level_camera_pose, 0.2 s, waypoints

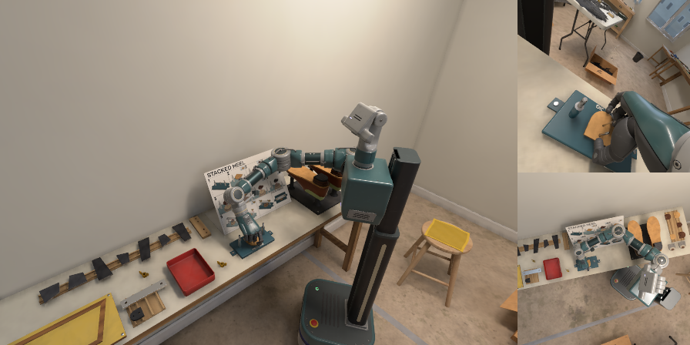R -13 913 896, 4 100 5, 62 1 -79, 34, tips 15 13 112, 15 80 112, 6 44 64, -10 42 57, -21 41 52. Base. Camera 937, 1 53 85, 100 -1 0
R497728474504600505562501421034t500500500i500500500m500500500r500500500l500500500 B500500500

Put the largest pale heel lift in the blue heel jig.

R497729474504600505562501421019t500504499i501496500m500500501l501500500
